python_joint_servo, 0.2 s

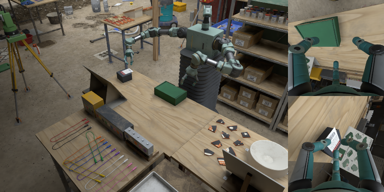R joints 16 79 -27 66 164 -77 -40, 461 -547 912, 53 62 -57, 69 8 72, 31, tips 0 -24 147, 20 12 147, -20 12 146. L joints 83 46 -72 117 125 -107 34, 459 156 998, 9 -25 -96, -32 91 -26, 96, tips 0 56 147, 48 -29 147, -48 -28 147. Torso joints 362. Base. Camera 1774 1048 2030, -55 -59 -60, -71 70 -4
right.servo_j([0.282, 1.387, -0.466, 1.146, 2.867, -1.348, -0.696])
right.gripper.move(0.031)
right.move_thumb(0.000, -0.024, 0.147)
right.move_index(0.020, 0.012, 0.147)
right.move_middle(-0.020, 0.012, 0.146)
left.servo_j([1.446, 0.804, -1.259, 2.038, 2.183, -1.865, 0.589])
left.gripper.move(0.096)
left.move_thumb(0.000, 0.056, 0.147)
left.move_index(0.048, -0.029, 0.147)
left.move_middle(-0.048, -0.028, 0.147)
torso.move(0.362)
base.move(0.000, 0.000, 0.000)

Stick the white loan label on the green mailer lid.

right.servo_j([0.101, 1.251, -0.183, 1.056, 2.894, -1.440, -0.672])
right.gripper.move(0.032)
right.move_thumb(0.000, -0.024, 0.146)
right.move_index(0.021, 0.012, 0.146)
left.servo_j([1.446, 0.804, -1.259, 2.038, 2.182, -1.865, 0.589])
